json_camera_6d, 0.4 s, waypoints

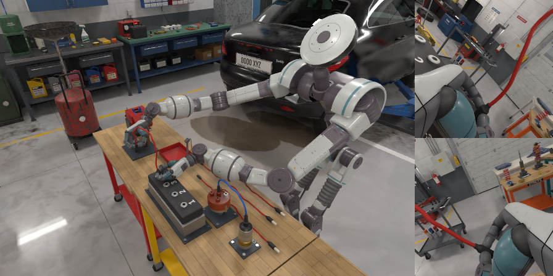R -378 53 1442, 23 91 -35, -96 17 -21, 0, tips 25 43 132, 27 70 135, 9 56 79. L -257 182 1372, -95 26 18, 2 -52 86, 2, tips 26 -42 132, 27 -74 134, 9 -56 79. Base. Camera 1009, -4 -85 -52
{"right": {"position": [-0.378, 0.053, 1.442], "rotation": [0.131, -0.388, -0.912, -0.964, 0.166, -0.209], "gripper": 0.000, "thumb": [0.025, 0.043, 0.132], "index": [0.027, 0.070, 0.135], "middle": [0.009, 0.056, 0.079]}, "left": {"position": [-0.257, 0.182, 1.372], "rotation": [-0.311, -0.817, -0.486, 0.019, -0.516, 0.856], "gripper": 0.002, "thumb": [0.026, -0.042, 0.132], "index": [0.027, -0.074, 0.134], "middle": [0.009, -0.056, 0.079]}, "base": [0.000, 0.000, 0.000]}

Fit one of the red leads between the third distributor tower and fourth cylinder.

{"right": {"position": [-0.377, 0.054, 1.442], "rotation": [0.129, -0.390, -0.912, -0.963, 0.169, -0.209], "gripper": 0.001, "thumb": [0.029, 0.068, 0.119], "index": [0.033, 0.046, 0.118], "middle": [0.009, 0.056, 0.079]}, "left": {"position": [-0.257, 0.183, 1.373], "rotation": [-0.318, -0.815, -0.484, 0.020, -0.516, 0.856], "gripper": 0.010, "thumb": [0.026, -0.034, 0.133], "index": [0.026, -0.080, 0.135], "middle": [0.009, -0.055, 0.081]}, "base": [0.000, 0.000, 0.000]}
